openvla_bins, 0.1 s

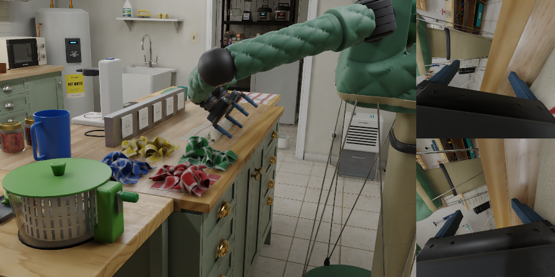R 180 -104 1865, 78 61 -10, -53 74 41, 110. L 122 -57 1701, 78 62 -10, -54 74 40, 110. Base. Camera 1400, 2 -96 -28

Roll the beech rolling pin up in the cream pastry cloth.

122 125 130 128 128 128 255 122 125 130 128 128 128 255 128 128 128
